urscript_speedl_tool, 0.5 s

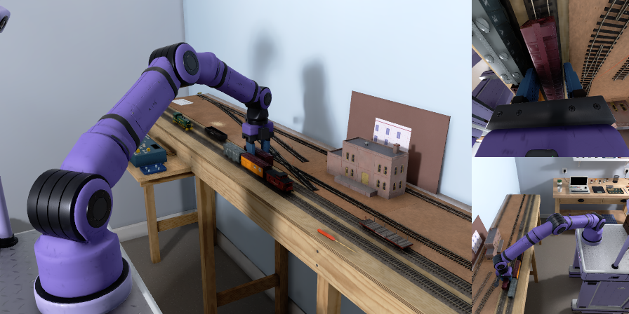R 59 547 1542, 0 100 0, 88 0 47, 44. Camera 590, -1 34 94, 100 3 0

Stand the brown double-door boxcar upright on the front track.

speedl(in_tool([0.000, 0.000, 0.002, 0.00, 0.00, 0.00]), a=5)
rq_move(142)
